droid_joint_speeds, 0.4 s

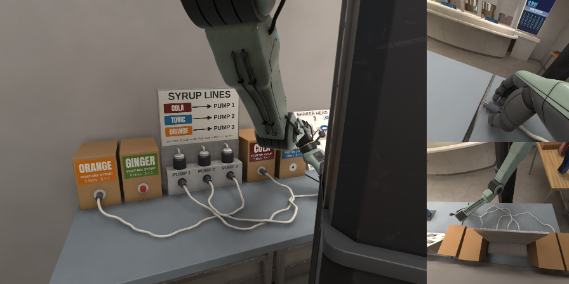R joints 96 44 43 -38 -104 140, -134 -594 27, -26 -17 -95, -59 80 2, 32, tips 20 30 149, 31 82 150, 8 82 150, -13 48 80. Torso joints 701. Base. Camera -39 344 438, 37 -89 -26, -92 -38 -1

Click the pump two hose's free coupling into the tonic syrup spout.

[0.00, 0.10, -0.28, 0.02, 0.11, 0.09, 0.72, 0.000, 0.004, -0.001, 0.000, 0.000, 0.000, 0.000, 0.000, 0.000, 0.000, 0.000, 0.000, -0.001, 0.000, 0.000, 0.000]
